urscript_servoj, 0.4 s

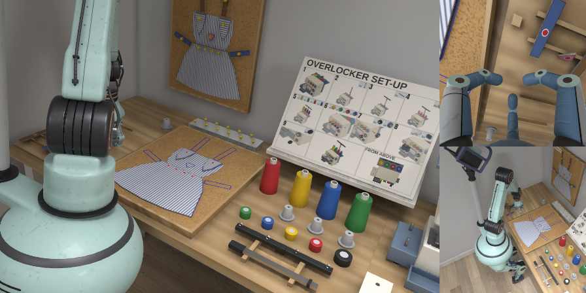R joints -38 24 127 -14 23 -25, 281 233 29, 0 -1 -100, 25 97 -1, 38, tips 0 -27 133, 24 13 132, -23 13 133. Torso joints 262. Base. Camera -525 -574 668, 78 40 -49, 50 -86 9
servoj([-0.6559, 0.4186, 2.2167, -0.2525, 0.4080, -0.4319])
rq_move(187)
set_thumb([0.000, -0.027, 0.133])
set_index([0.024, 0.013, 0.132])
set_middle([-0.023, 0.013, 0.133])
set_torso([0.262])
set_base([0.000, 0.000, 0.0000])

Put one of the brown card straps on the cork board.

servoj([-0.9002, 0.4815, 2.1545, -0.2716, 0.4362, -0.3027])
set_thumb([0.000, -0.026, 0.133])
set_middle([-0.023, 0.014, 0.133])
